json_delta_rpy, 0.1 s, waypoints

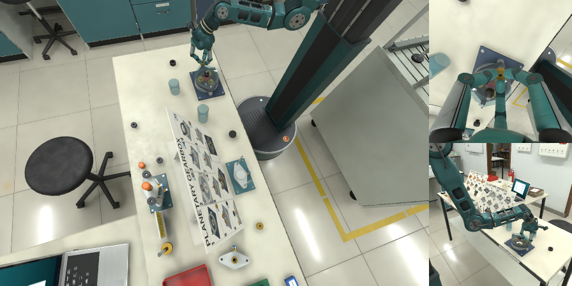R 466 -179 92, 0 0 -100, -97 23 0, 14, tips 0 -15 152, 14 8 152, -13 7 152. Base. Camera 749 447 787, -21 -31 -93, -90 43 6

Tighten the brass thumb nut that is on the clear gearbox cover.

{"arm": {"position": {"x": 1.8, "y": -0.3, "z": 2.6}, "rotation": {"roll": -0.1, "pitch": -0.1, "yaw": 3.9}, "grip": 0.10, "thumb": {"thumb_x": 0.0, "thumb_y": -1.0, "thumb_z": 0.5}, "middle": {"middle_x": -0.4, "middle_y": 0.2, "middle_z": 1.6}}, "base": {"forward": -0.6, "left": 0.0, "turn_left": 0.0}}
